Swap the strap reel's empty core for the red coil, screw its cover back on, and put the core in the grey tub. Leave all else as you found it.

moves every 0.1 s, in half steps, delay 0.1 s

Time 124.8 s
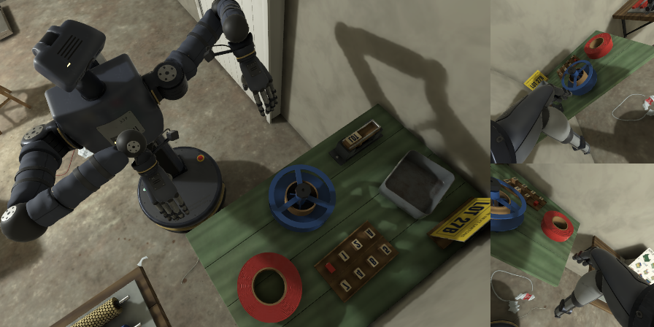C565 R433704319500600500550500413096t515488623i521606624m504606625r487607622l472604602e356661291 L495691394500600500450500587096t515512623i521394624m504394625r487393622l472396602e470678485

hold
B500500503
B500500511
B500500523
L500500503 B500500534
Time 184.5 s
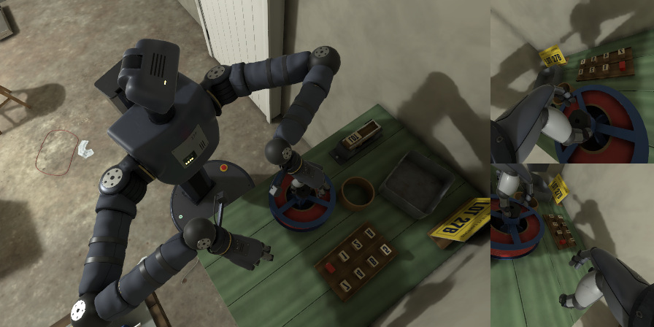C565 R490711280500600500596500472062t515508624i524585625m506585625r490540566l479539559e400679242 L537722329500600499403500524070t527501624i524417625m507417625r490460566l478461559e549668408

L552504513501474499500t492498500
R502502496 L523502520501482499500t493491501
L488500535t497487501
L456500523t498488500
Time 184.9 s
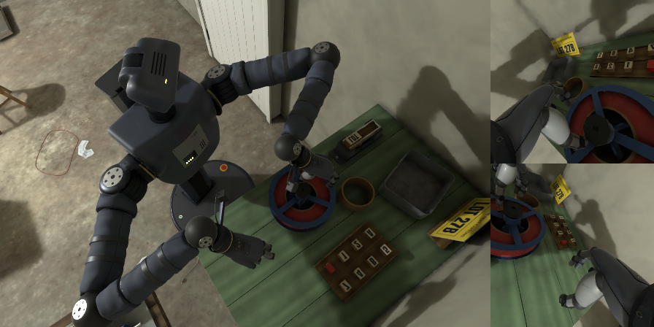C565 R490711279500600500596500473062t515508624i524585625m506585625r490540566l479539559e400679242 L541722335500600500401500511066t515497624i524417625m507417625r490460566l478461559e549669412

L438500494t499492500
L450500459e492484434
L472500442t501498500e490486434
R500502497 L490500461
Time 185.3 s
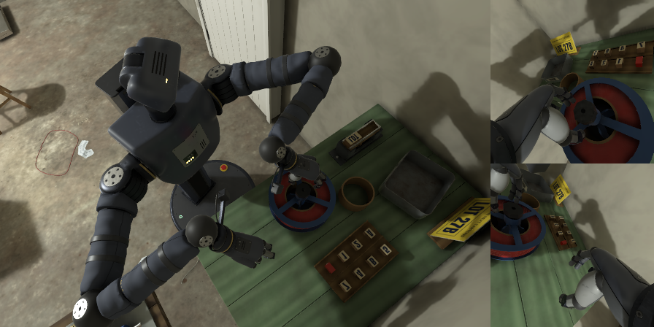C565 R490711280500600500596500473062t515508624i524585625m506585625r490540566l479539559e400679242 L531722329500600500401500511058t514490624i524417625m507417625r490460566l478461559e548666401

L496500490
L500500503
hold
hold
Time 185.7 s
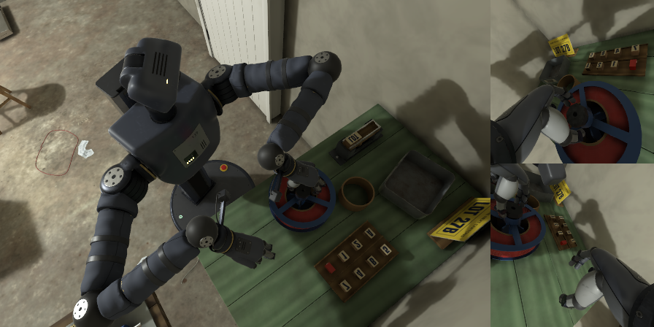C565 R490711280500600500596500473062t515508624i524585625m506585625r490540566l479539559e400679242 L531722327500600500401500511058t515489624i524417625m507417625r490460566l478461559e547666399

hold
L500502500500514500500t500495500i500504500m500504500
L500502503500526500500t500488500i500512500m500512500
L500500503500518500500t500488500i500512500m500512500
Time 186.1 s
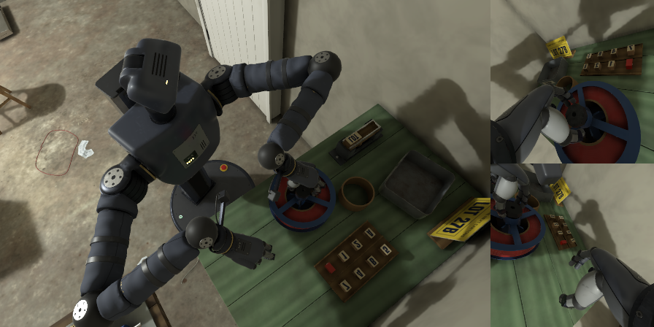C565 R490711280500600500596500473062t515508624i524585625m506585625r490540566l479539559e400679242 L531723327500600500402500521049t515485624i524421625m507421626r490460566l478461559e548667401

L500500500500506500500t500489500i500512500m500512500
R499500499 Lt500495499i499504499m500503498
Lt502478495i498511497m499510496r500500498l501500498
Lt504462487i498518495m499517493r500500497
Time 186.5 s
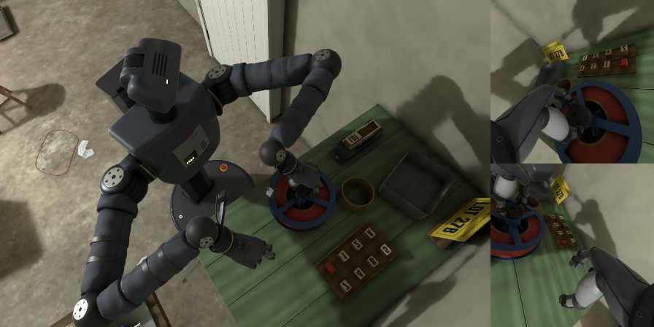C565 R490711280500600500596500473062t515508624i524585625m506585625r490540566l479539559e400679242 L531723327500600500403500523041t514481624i523425625m506426625r490460566l479461559e548667402

L499500501500508500500t505458484i498522494m499519493l501500497
L500500500499546501500t505457483i498524493m500520492r500500497
L499500499499586501500i497525493r500500497l501500498e509520588
L499500499500604500500l500500498
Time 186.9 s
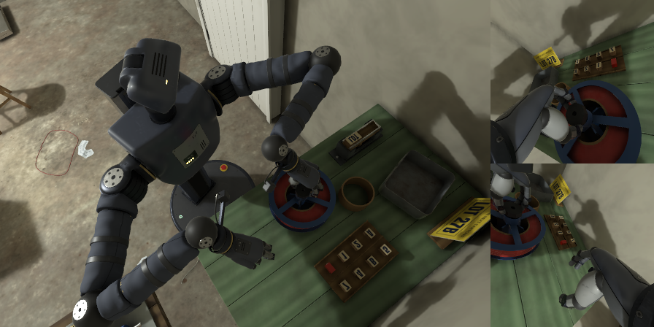C565 R490711280500600500596500473062t515508624i524585625m506585625r490540566l479539559e400679242 L531723328499600500415499553038t516479624i524425625m505428625r490460562l479461556e549670412

L496500498500604500500m501520493r500500497l500500498
L495500497497584500500t499459484m501519493l500500498
L493500498497560500500
L490498498500540500500t497459484r500499497l500499498
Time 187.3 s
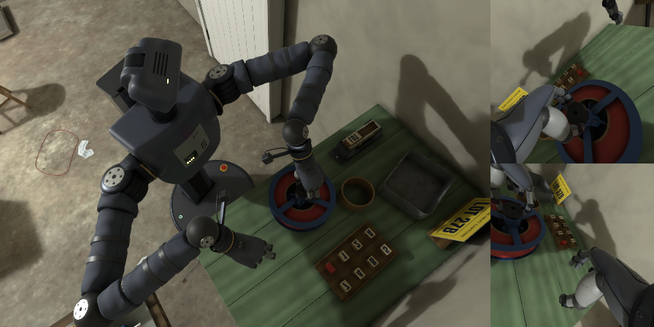C565 R491711280500600500596500473062t515508624i524585625m506585625r490540566l479539559e400679242 L532723327501600500461500592038t520479624i523424626m505429625r490460559l479460553e549676427

L490498498501528501500
L492498500500518503500e498498510
L490500501499512501500t495459484r500499499l500499499
hold
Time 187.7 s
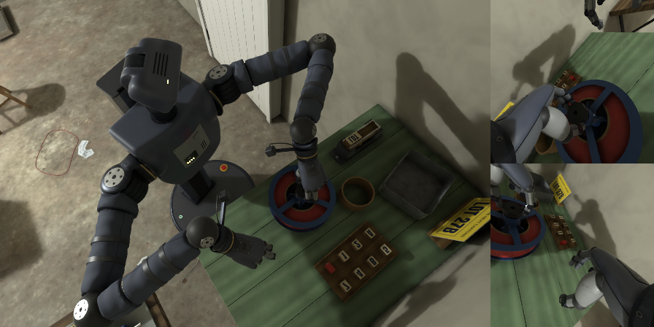C565 R490711280500600500596500473062t515508624i524585625m506585625r490540566l479539559e400679242 L532723327500600500472500596038t521479624i522424626m504429625r490459557l478459552e549676428

hold
L489498499501506501500t495468489i499521495m501514495r500499499
Lt497489498i500507499m501505499r499500500
Lt500501500i500499500m500499500r500501500
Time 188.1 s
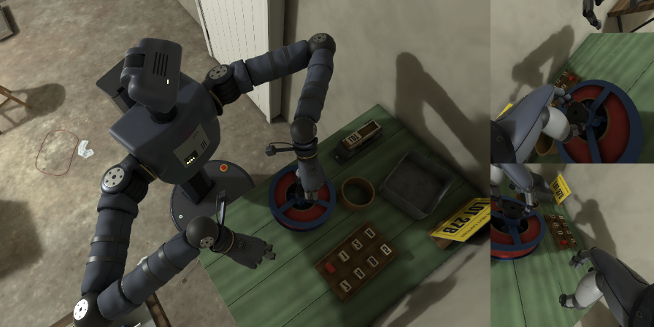C565 R491711280500600500596500473062t515508624i524585625m506585625r490540566l479539559e400679242 L532723327501600500473500596039t521479624i522424626m504429625r490458556l478459551e549676428

Lt500502500i500498500m500498500
L490498501t500503500i500497500m500497500
Lt500504500i500497500m501497500
Lt498512500i501489500m502489500r500501502l500502504
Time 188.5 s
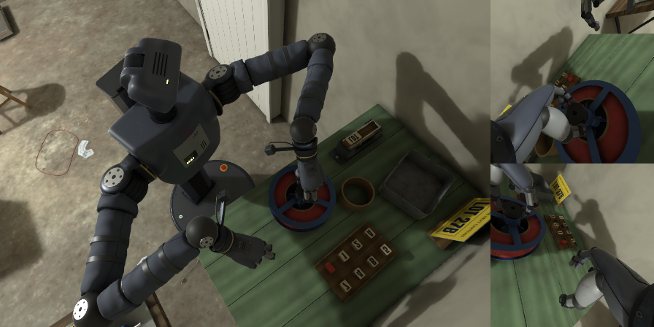C565 R490711280500600500596500473062t515508624i524585625m506585625r490540566l479539559e400679242 L531723327500600500475500597047t521483624i522419626m504423626r490459556l478459551e549676428

L497496500t496510500m502488499r500500505l500501503
L500478500t496507500i501495500m502491499r500501505l500500504
L504458502t496501500i501502500m501498500l501501504
L517442507497492500500i500504500m501502500r499499504l501501504
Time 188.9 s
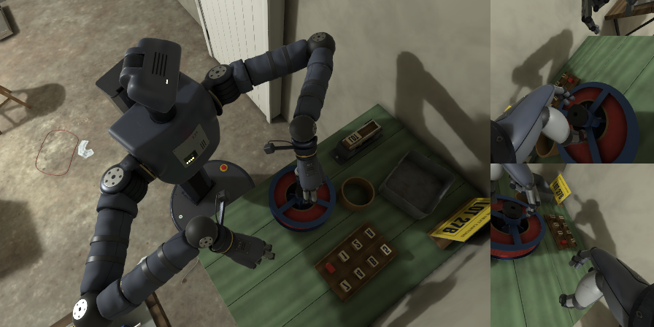C565 R490711280500600500596500473062t515508624i524585625m506585625r490540566l479539559e400679242 L531718327500600500475500597066t517492624i524412626m506412625r490460562l478460556e548674428

L533438513493484498500r500499504l501501503
L564464524489472497500
L592496534486460494500r500500502l500500501
L604512539485454492500e487520554
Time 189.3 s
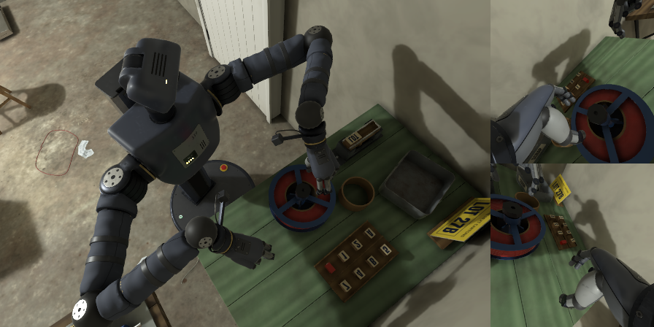C565 R490711280500600500596500473062t515508624i524585625m506585625r490540566l479539559e400679242 L545710332504600493456508589063t515492624i523414626m507414625r490459565l479461559e546675436

L603516537484454491500e486518547
L596524535485456489500
L587538532489458488500
L561566521492472491500
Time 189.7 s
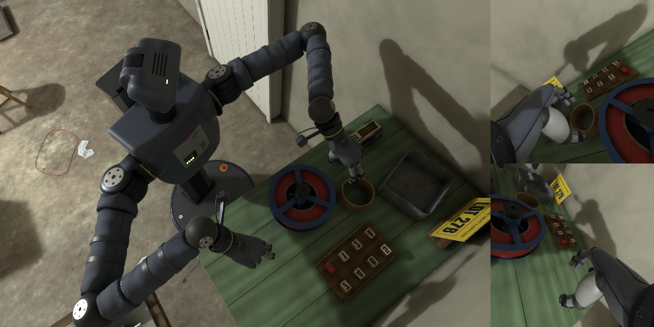C565 R490711280500600500596500473062t515508624i524585625m506585625r490540566l479539559e400679242 L566716339515598485430521568063t515492624i523414626m507414625r490459566l479461559e544680445

L531590510495486494500
L511588503
L501568501e501514499
L499548501e502510496
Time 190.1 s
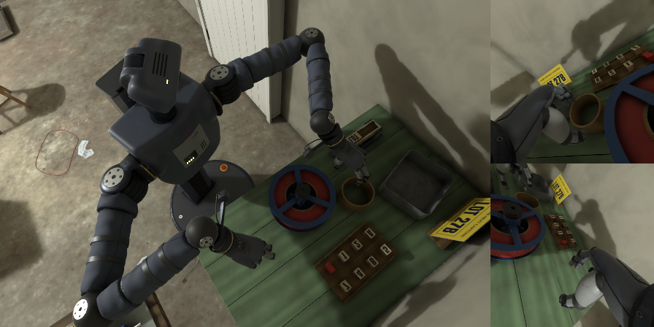C565 R490711280500600500596500473062t515508624i524585625m506585625r490540566l479539559e400679242 L571733341518597484427524563063t515492624i523414626m507414625r490459566l479461559e544686445

L499532499e502508496
L499518499e502504496
L500504500500498500500e501504499
hold
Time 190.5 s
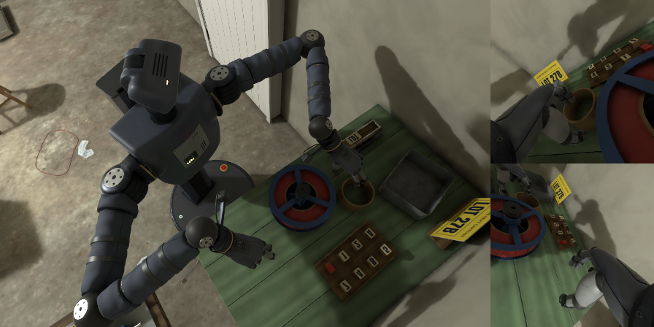C565 R490711280500600500596500473062t515508624i524585625m506585625r490540566l479539559e400679242 L571738341518597484426524563063t515492624i523414626m507414625r490459566l479461559e545687445

hold
L497516500t500496500i500503500m500504500
L499532499t500488500i500511500m500512500
L499540499m500512500
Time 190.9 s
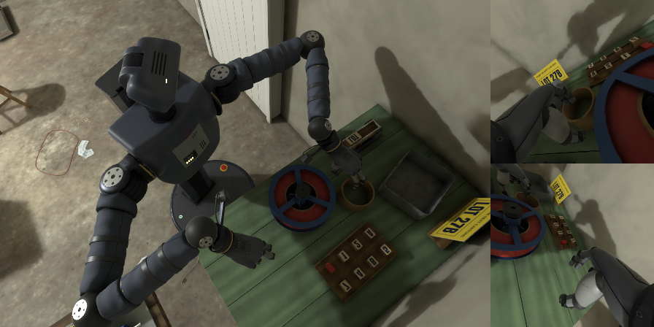C565 R490711280500600500596500473062t515508624i524585625m506585625r490540566l479539559e400679242 L571741341518597484426524563054t515488625i523418626m507419625r490459566l479461559e545689444

L497538500t500489500i500511500m500512500
L497528500t500490500i500513500m500511500
L500520500t500491500i500506500m500505500
L500512500t500497500i500506500m500505500
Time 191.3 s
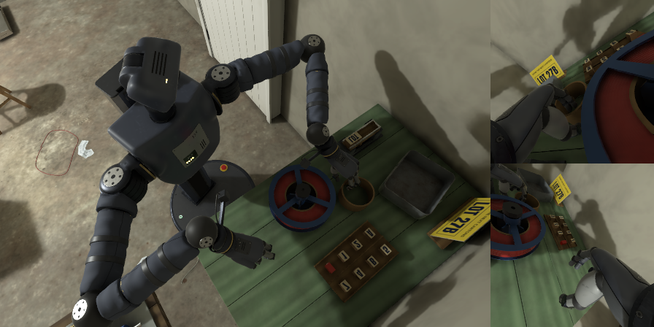C565 R490711280500600500596500473062t515508624i524585625m506585625r490540566l479539559e400679242 L570748340518597484426524563026t515474625i523433626m507433625r490459566l479461559e545691444

Lt500499500m500501500
Lt500495499i500506499m500504499r500500499
Lt500497500i500501500m500501500r500501500
Lt500495499i500504499m500502499
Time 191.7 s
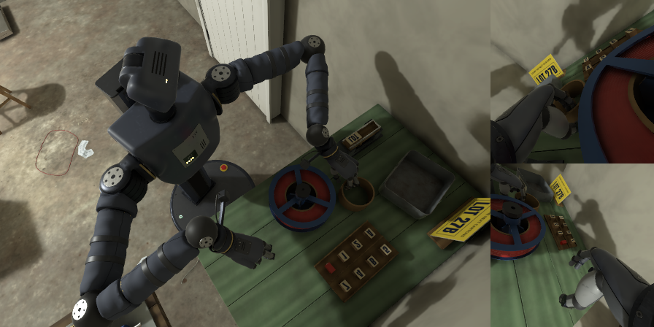C565 R490711280500600500596500473062t515508624i524585625m506585625r490540566l479539559e400679242 L570748340518597484426524563019t515470624i523437625m507436625r490460566l479461559e545691443

Lt500497500i500505500m500504500r500500501
Lt500496500
Li500504500
Lt500497500i500505500m500504500
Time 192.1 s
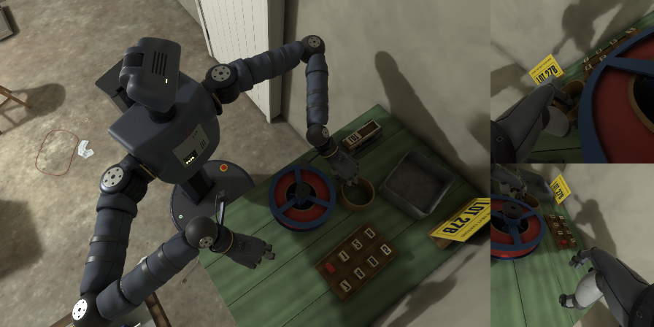C565 R490711280500600500596500473062t515508624i524585625m506585625r490540566l479539559e400679242 L570748340518597484426524563011t515466624i523442625m506440625r490460566l479461559e545691444

Lt500496500i500505500m500504500
Li500505500m500504500
Lt499496500i500505499m500504500
Lt499496500i500501499m500504500
